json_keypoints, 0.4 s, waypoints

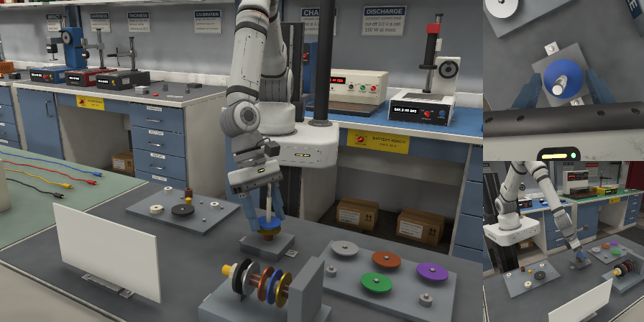R 635 88 67, 24 34 -91, 80 -59 0, 63. Base. Camera 1400 225 466, -92 -23 -32, -25 97 0
{"arm": {"points": [606.0, 47.5, 175.8, 601.8, 112.8, 66.9, 668.9, 63.1, 66.6]}, "base": [0.0, 0.0, 0.000]}

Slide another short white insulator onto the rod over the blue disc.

{"arm": {"points": [600.2, 41.5, 185.9, 596.2, 106.7, 76.9, 663.3, 57.1, 76.7]}, "base": [-0.2, 0.0, 0.000]}
